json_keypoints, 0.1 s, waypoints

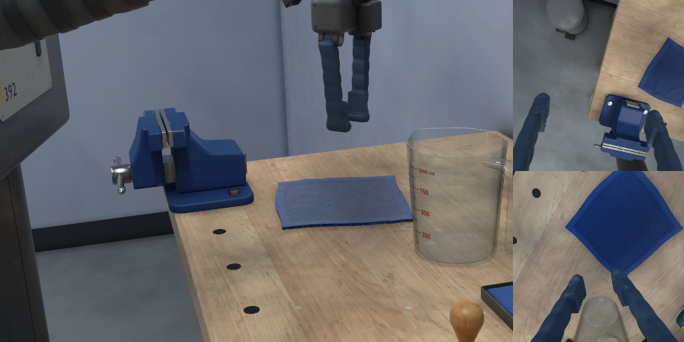R 497 114 1036, -1 0 -100, 49 87 0, 35. L 357 427 1186, 0 0 -100, 38 -92 0, 124. Camera 503 -983 1336, -11 94 -32, 99 10 -7
{"right": {"points": [497.6, 114.3, 1156.4, 483.4, 89.9, 1036.5, 510.5, 138.4, 1036.3]}, "left": {"points": [356.7, 427.6, 1306.1, 384.0, 360.9, 1186.2, 329.2, 494.0, 1186.0]}}

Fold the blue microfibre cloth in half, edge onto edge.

{"right": {"points": [515.7, 140.1, 1137.4, 497.7, 119.7, 1017.3, 534.3, 161.4, 1017.5]}, "left": {"points": [357.1, 427.6, 1305.9, 384.5, 360.8, 1186.0, 329.6, 493.9, 1185.8]}}
